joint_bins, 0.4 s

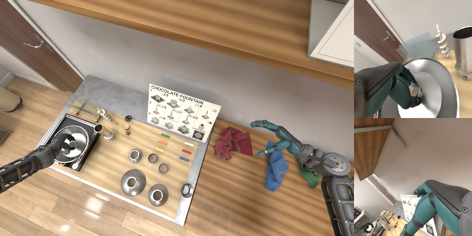R joints -38 37 27 116 117 -56 -4, 357 -309 424, -1 94 -34, 100 1 1, 96, tips 15 -12 123, 21 106 124, 4 106 125, -13 107 122. L joints 26 78 -80 82 2 -17 104, 394 587 151, -1 0 -100, -93 -37 1, 32, tips 16 -22 124, 23 -69 125, 6 -70 125, -10 -43 55. Torso joints 647. Base. Head 0 68. Camera 217 0 986, 37 0 -93, 0 -100 0

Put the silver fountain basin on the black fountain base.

128 128 129 129 128 128 129 255 128 128 128 128 128 128 128 128 128 128 128 128 176 107 89 72 206 129 95 47 128 128 128 128 128 128 128 128 128 128 128 128 127 128 128 128 128 128
